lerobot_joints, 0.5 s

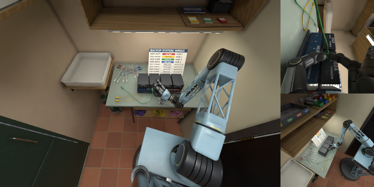R joints 10 67 10 121 99 84 171, 591 266 105, 25 97 3, 0 -3 100, 3, tips 0 -15 157, 30 124 157, 0 11 159, -30 121 160. Torso joints 596. Base. Camera 8 223 895, 53 16 -83, 28 -96 0
{"j1.pos": 10.2, "j2.pos": 66.7, "j3.pos": 9.9, "j4.pos": 121.1, "j5.pos": 99.5, "j6.pos": 83.7, "j7.pos": 171.3, "grip.pos": 2, "thumb_x.pos": 0.0, "thumb_y.pos": -15.3, "thumb_z.pos": 157.2, "index_x.pos": 30.3, "index_y.pos": 124.3, "index_z.pos": 157.4, "middle_x.pos": 0.0, "middle_y.pos": 11.1, "middle_z.pos": 159.2, "ring_x.pos": -30.3, "ring_y.pos": 121.0, "ring_z.pos": 160.2, "t1.pos": 596.3, "forward.pos": 0.0, "left.pos": 0.0, "turn_left.pos": 0.0}

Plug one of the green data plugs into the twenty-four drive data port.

{"j1.pos": 21.7, "j2.pos": 69.8, "j3.pos": 21.5, "j4.pos": 120.0, "j5.pos": 91.7, "j6.pos": 71.6, "j7.pos": 172.3, "grip.pos": 0, "thumb_x.pos": 0.0, "thumb_y.pos": 1.9, "thumb_z.pos": 146.0, "index_x.pos": 30.3, "index_y.pos": 126.0, "index_z.pos": 155.8, "middle_x.pos": 0.0, "middle_y.pos": -15.7, "middle_z.pos": 139.6, "ring_x.pos": -30.3, "ring_y.pos": 126.1, "ring_z.pos": 155.2, "t1.pos": 596.2, "forward.pos": 0.0, "left.pos": 0.0, "turn_left.pos": 0.0}
